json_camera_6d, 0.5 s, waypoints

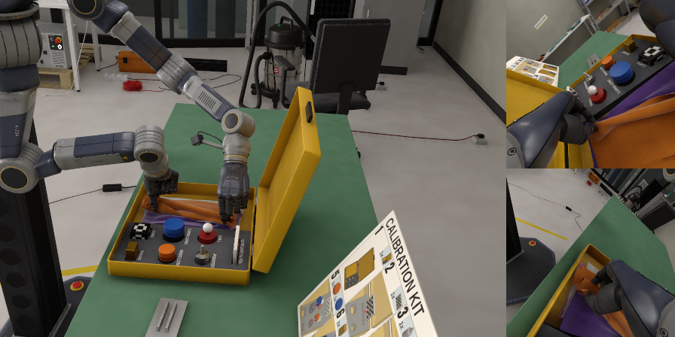R -252 94 1274, -6 92 38, 5 -37 93, 0, tips 15 40 123, 16 55 124, 7 45 63, -10 43 56, -22 41 51. L -69 123 1230, -6 90 43, 5 -43 90, 0, tips 11 -45 122, 17 -53 124, 7 -45 63, -10 -43 56, -22 -42 51. Base. Camera 771, 6 -86 -50
{"right": {"position": [-0.252, 0.094, 1.274], "rotation": [-0.997, -0.075, 0.021, 0.048, -0.373, 0.926], "gripper": 0.000, "thumb": [0.015, 0.040, 0.123], "index": [0.016, 0.055, 0.124], "middle": [0.007, 0.045, 0.063], "ring": [-0.010, 0.043, 0.056], "little": [-0.022, 0.041, 0.051]}, "left": {"position": [-0.069, 0.123, 1.230], "rotation": [-0.997, -0.073, 0.023, 0.052, -0.432, 0.900], "gripper": 0.000, "thumb": [0.011, -0.045, 0.122], "index": [0.017, -0.053, 0.124], "middle": [0.007, -0.045, 0.063], "ring": [-0.010, -0.043, 0.056], "little": [-0.022, -0.042, 0.051]}, "base": [0.000, 0.000, 0.000]}

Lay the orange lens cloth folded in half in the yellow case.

{"right": {"position": [-0.252, 0.096, 1.259], "rotation": [-0.997, -0.075, 0.021, 0.048, -0.373, 0.927], "gripper": 0.011, "thumb": [0.015, 0.028, 0.124], "index": [0.015, 0.065, 0.125], "middle": [0.007, 0.044, 0.070], "ring": [-0.010, 0.040, 0.065], "little": [-0.021, 0.039, 0.059]}, "left": {"position": [-0.069, 0.126, 1.226], "rotation": [-0.997, -0.073, 0.023, 0.052, -0.431, 0.901], "gripper": 0.010, "thumb": [0.016, -0.029, 0.124], "index": [0.015, -0.064, 0.125], "middle": [0.007, -0.044, 0.071], "ring": [-0.010, -0.041, 0.066], "little": [-0.021, -0.039, 0.058]}, "base": [0.000, 0.000, 0.000]}
